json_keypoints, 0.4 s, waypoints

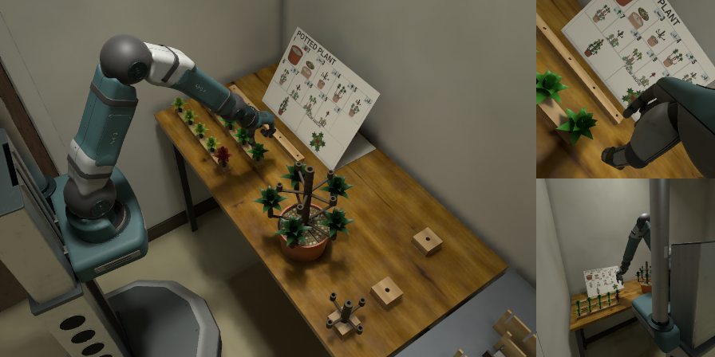R 568 117 905, 1 -5 -100, 96 26 0, 34, tips 16 13 124, 15 81 125, 6 43 74. Base. Camera 104 -806 1976, 29 56 -77, 88 -47 0
{"arm": {"points": [567.1, 122.8, 1024.4, 542.1, 109.9, 904.6, 594.4, 124.2, 904.4], "thumb": [15.5, 12.9, 124.5], "index": [15.2, 80.9, 125.2], "middle": [6.0, 43.5, 74.0]}, "base": [0.0, 0.0, 0.000]}

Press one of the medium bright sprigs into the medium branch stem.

{"arm": {"points": [567.7, 162.8, 992.4, 544.6, 146.3, 872.6, 595.9, 165.0, 872.6], "thumb": [15.6, 12.7, 124.5], "index": [15.2, 81.1, 125.2], "middle": [5.9, 43.5, 73.9]}}
